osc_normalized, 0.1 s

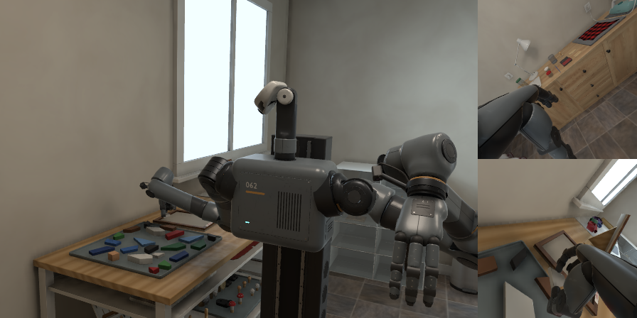R -256 -651 72, 1 -1 -100, -94 -34 -1, 14, tips 17 25 108, 26 66 109, 6 44 65, -13 41 58. L 479 371 317, 0 0 -100, -100 0 0, 96, tips 17 13 122, 29 -106 123, 6 -107 125, -18 -107 121. Base. Camera 1166 393 603, -89 -43 -15, -44 90 3

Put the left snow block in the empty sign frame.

[-0.093, 0.090, -0.025, 0.003, -0.002, -0.215, 0.79, 0.000, 0.000, 0.000, 0.000, 0.000, 0.000, 0.000, 0.000, 0.000, 0.000, 0.000, 0.000, 0.000, 0.000, 0.000, 0.000, 0.000, 0.000, -1.00, 0.000, 0.000, 0.000, 0.000, 0.000, 0.000, 0.000, 0.000, 0.000, 0.000, 0.000, 0.000, 0.000, 0.000, 0.000]
